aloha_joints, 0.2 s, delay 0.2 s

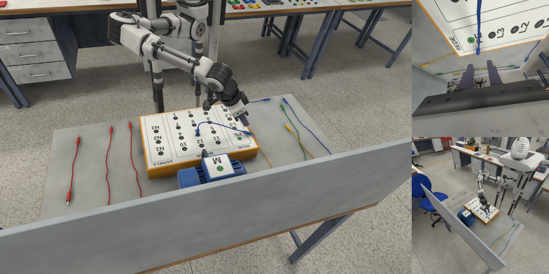R joints 60 106 -93 109 126 -60 131, 712 70 145, 1 50 -87, -100 0 -1, 30. Torso joints 604. Base. Camera 1271 -270 746, -63 23 -74, 29 96 5
[1.048, 1.845, -1.624, 1.909, 2.194, -1.054, 2.282, 0.27, 0.604, 0.000, 0.000, 0.000]

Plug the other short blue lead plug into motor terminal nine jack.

[1.063, 1.858, -1.718, 2.010, 2.113, -0.774, 2.545, 0.27, 0.603, 0.000, 0.000, 0.000]
